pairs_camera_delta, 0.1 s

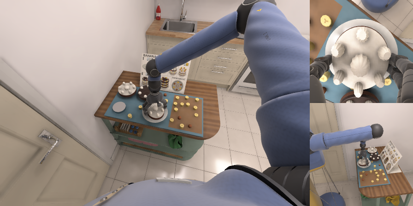R 1 47 902, 1 62 78, -96 24 -18, 129, tips 0 -80 177, 15 72 179, -15 72 179. Base. Head -8 51. Camera 1636, 0 -62 -78

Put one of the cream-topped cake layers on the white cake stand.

position x=+0 y=+0 z=-1 grip=+6 thumb thumb_x=+0 thumb_y=-3 thumb_z=+0 index index_x=+0 index_y=+3 index_z=+0 middle middle_x=+0 middle_y=+3 middle_z=+0 | base forward=+0 left=+0 turn_left=+0.0
